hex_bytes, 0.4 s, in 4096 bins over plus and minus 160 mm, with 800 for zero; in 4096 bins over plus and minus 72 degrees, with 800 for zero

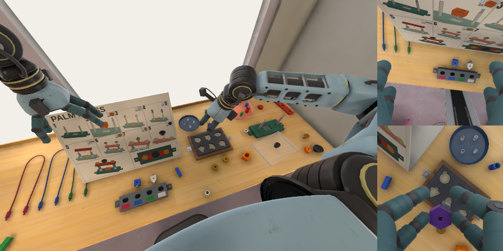R 76 431 349, -28 94 18, 55 1 83, 23, tips 19 -20 131, 19 19 131, -19 21 131, -19 -21 131. L -320 315 244, 0 100 0, 91 0 42, 112, tips 19 66 131, 19 -66 131, -19 -66 131, -19 66 131. Base. Head -25 52. Camera 633, 0 79 61, 100 0 0

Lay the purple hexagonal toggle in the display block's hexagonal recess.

6E69EB88067F7F5C2DCAC8008008008008008008007F0800800810800800800800800800800000800800800800800800800800800800800800800800800800800
